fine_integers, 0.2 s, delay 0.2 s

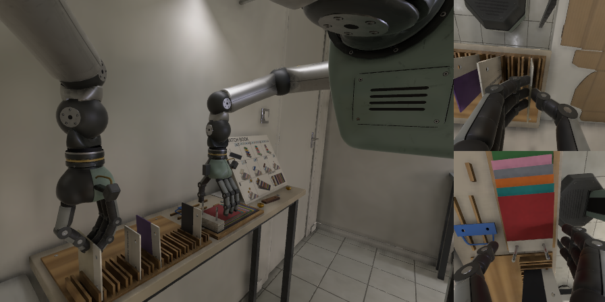R 486 -19 898, 0 1 -100, -100 -2 0, 107, tips 0 -63 145, 23 62 146, 0 62 147, -23 62 147. L 473 347 924, 0 -1 -100, -2 100 -1, 0, tips 0 9 144, 23 -6 146, 0 -6 146, -23 -6 146. Base. Camera 28 496 1166, 63 -77 -14, -77 -64 5
48644,-1942,89822,-22389,22011,137,10706,0,-6306,14490,2303,6155,14626,0,6171,14691,-2303,6163,14692,47320,34716,92439,236,-31381,128,0,0,908,14379,2303,-593,14625,0,-586,14620,-2303,-595,14574,0,0,0

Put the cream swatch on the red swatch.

48670,-1936,90102,-22377,22062,168,10763,0,-6374,14485,2303,6186,14609,0,6163,14705,-2303,6156,14706,47367,34794,98085,228,-31387,115,0,0,-1232,13221,2303,621,14114,0,718,14038,-2303,496,14106,0,4,2
